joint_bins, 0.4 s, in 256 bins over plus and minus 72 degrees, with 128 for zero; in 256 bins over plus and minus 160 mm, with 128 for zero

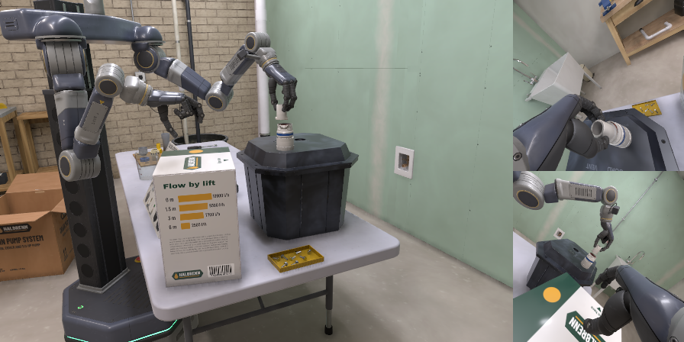R joints 43 14 -26 128 55 -91 -32, 420 -141 935, 30 29 -91, 66 63 42, 67, tips 15 6 125, 24 88 125, 7 87 125, -10 40 66, -21 39 59. L joints 14 63 -33 73 37 -88 0, 635 106 960, 0 0 -100, -90 43 0, 25, tips 15 -26 124, 24 -65 125, 7 -67 125, -10 -43 56, -22 -42 50. Torso joints 510. Base. Camera 975 -1092 1107, -33 90 -28, 94 33 -4

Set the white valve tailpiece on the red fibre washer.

128 128 128 128 128 128 128 178 128 128 128 128 128 128 128 128 128 128 128 128 128 128 128 128 126 128 124 127 133 126 28 128 128 128 128 128 128 128 128 128 128 128 128 128 128 128 128 128 128 128
